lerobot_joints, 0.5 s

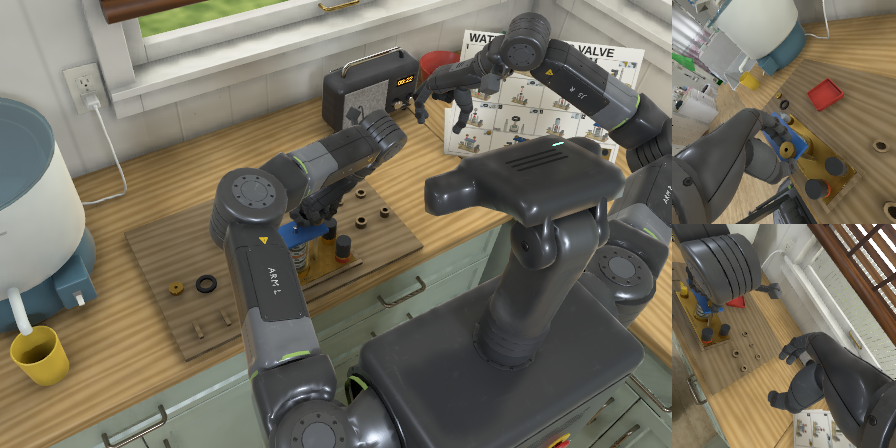R joints 91 67 -65 106 -88 78 -172, 458 -292 302, 0 -1 -100, 85 52 0, 52, tips 15 13 124, 24 80 125, 6 81 125, -10 40 66, -22 39 60. L joints 98 -9 -102 68 -97 112 -33, 468 -37 154, -1 0 -100, -28 -96 1, 27, tips 15 -26 124, 24 -67 125, 6 -69 125, -9 -40 58, -21 -40 53. Torso joints 359. Base. Camera -178 337 994, 55 -36 -75, -50 -87 5
{"right_j1.pos": 91.1, "right_j2.pos": 67.3, "right_j3.pos": -64.6, "right_j4.pos": 106.5, "right_j5.pos": -88.2, "right_j6.pos": 78.5, "right_j7.pos": -171.5, "right_grip.pos": 54, "right_thumb_x.pos": 15.2, "right_thumb_y.pos": 13.3, "right_thumb_z.pos": 124.2, "right_index_x.pos": 23.6, "right_index_y.pos": 80.5, "right_index_z.pos": 125.5, "right_middle_x.pos": 6.0, "right_middle_y.pos": 80.7, "right_middle_z.pos": 125.0, "right_ring_x.pos": -10.1, "right_ring_y.pos": 40.0, "right_ring_z.pos": 65.9, "right_little_x.pos": -21.6, "right_little_y.pos": 38.9, "right_little_z.pos": 59.6, "left_j1.pos": 97.6, "left_j2.pos": -8.6, "left_j3.pos": -102.0, "left_j4.pos": 68.4, "left_j5.pos": -97.2, "left_j6.pos": 112.1, "left_j7.pos": -33.1, "left_grip.pos": 28, "left_thumb_x.pos": 15.3, "left_thumb_y.pos": -26.1, "left_thumb_z.pos": 124.0, "left_index_x.pos": 23.9, "left_index_y.pos": -67.3, "left_index_z.pos": 125.5, "left_middle_x.pos": 6.0, "left_middle_y.pos": -68.6, "left_middle_z.pos": 125.5, "left_ring_x.pos": -9.3, "left_ring_y.pos": -39.6, "left_ring_z.pos": 58.4, "left_little_x.pos": -21.3, "left_little_y.pos": -39.7, "left_little_z.pos": 53.3, "t1.pos": 358.5, "forward.pos": 0.0, "left.pos": 0.0, "turn_left.pos": 0.0}

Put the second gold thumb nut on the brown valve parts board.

{"right_j1.pos": 91.1, "right_j2.pos": 67.2, "right_j3.pos": -64.6, "right_j4.pos": 106.3, "right_j5.pos": -88.2, "right_j6.pos": 78.6, "right_j7.pos": -171.7, "right_grip.pos": 54, "right_thumb_x.pos": 15.3, "right_thumb_y.pos": 13.7, "right_thumb_z.pos": 124.2, "right_index_x.pos": 23.7, "right_index_y.pos": 80.0, "right_index_z.pos": 125.6, "right_middle_x.pos": 6.0, "right_middle_y.pos": 80.3, "right_middle_z.pos": 125.2, "right_ring_x.pos": -10.1, "right_ring_y.pos": 40.1, "right_ring_z.pos": 65.8, "right_little_x.pos": -21.4, "right_little_y.pos": 38.9, "right_little_z.pos": 59.7, "left_j1.pos": 100.2, "left_j2.pos": 9.8, "left_j3.pos": -102.1, "left_j4.pos": 99.9, "left_j5.pos": -118.7, "left_j6.pos": 84.9, "left_j7.pos": -76.5, "left_grip.pos": 35, "left_thumb_x.pos": 15.5, "left_thumb_y.pos": -22.4, "left_thumb_z.pos": 124.2, "left_index_x.pos": 23.8, "left_index_y.pos": -71.5, "left_index_z.pos": 125.5, "left_middle_x.pos": 6.0, "left_middle_y.pos": -70.9, "left_middle_z.pos": 125.7, "left_ring_x.pos": -10.3, "left_ring_y.pos": -40.2, "left_ring_z.pos": 65.3, "left_little_x.pos": -21.5, "left_little_y.pos": -39.6, "left_little_z.pos": 56.6, "t1.pos": 357.3, "forward.pos": 0.0, "left.pos": 0.0, "turn_left.pos": 0.0}
